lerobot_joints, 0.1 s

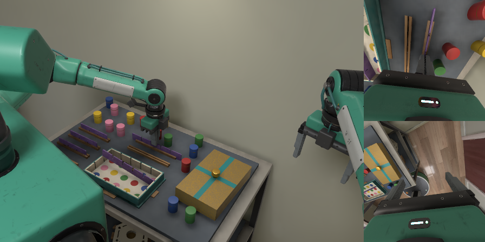R joints 101 46 -85 86 -83 103 -139, 647 -302 315, 0 0 -100, 0 -100 0, 110. L joints 84 44 -99 90 86 -76 -30, 637 263 53, 1 0 -100, 98 22 1, 2. Torso joints 623. Base. Camera -39 -472 858, 61 55 -58, 70 -72 5
{"right_j1.pos": 101.0, "right_j2.pos": 45.9, "right_j3.pos": -85.3, "right_j4.pos": 85.9, "right_j5.pos": -83.3, "right_j6.pos": 103.0, "right_j7.pos": -138.9, "right_grip.pos": 100, "left_j1.pos": 84.4, "left_j2.pos": 43.8, "left_j3.pos": -99.3, "left_j4.pos": 89.8, "left_j5.pos": 85.5, "left_j6.pos": -76.3, "left_j7.pos": -30.4, "left_grip.pos": 2, "t1.pos": 623.2, "forward.pos": 0.0, "left.pos": 0.0, "turn_left.pos": 0.0}

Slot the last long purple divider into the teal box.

{"right_j1.pos": 100.6, "right_j2.pos": 46.0, "right_j3.pos": -85.4, "right_j4.pos": 86.3, "right_j5.pos": -83.5, "right_j6.pos": 102.6, "right_j7.pos": -138.8, "right_grip.pos": 100, "left_j1.pos": 84.9, "left_j2.pos": 44.0, "left_j3.pos": -99.3, "left_j4.pos": 90.1, "left_j5.pos": 85.8, "left_j6.pos": -76.6, "left_j7.pos": -30.4, "left_grip.pos": 0, "t1.pos": 628.3, "forward.pos": 0.1, "left.pos": 0.1, "turn_left.pos": 0.0}
